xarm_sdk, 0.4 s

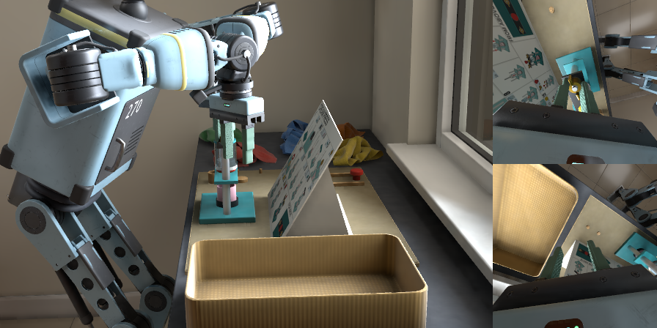R 447 -349 263, 0 0 -100, -84 55 0, 47. L 347 -72 228, 0 0 -100, -95 30 0, 21. Base. Camera 784 -1714 654, -22 93 -28, 98 22 -3
right.set_servo_cartesian([447.0, -349.5, 263.3, 179.8, 0.2, -123.2])
right.set_gripper_position(361)
left.set_servo_cartesian([346.7, -71.9, 228.1, -179.9, -0.1, -107.4])
left.set_gripper_position(160)
base.move(0.0, 0.0, 0.0)

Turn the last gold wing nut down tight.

right.set_servo_cartesian([447.3, -349.4, 263.5, 179.8, 0.2, -123.2])
left.set_servo_cartesian([346.5, -71.9, 228.4, -179.9, -0.1, -113.0])
left.set_gripper_position(84)
base.move(0.1, -0.1, 0.0)
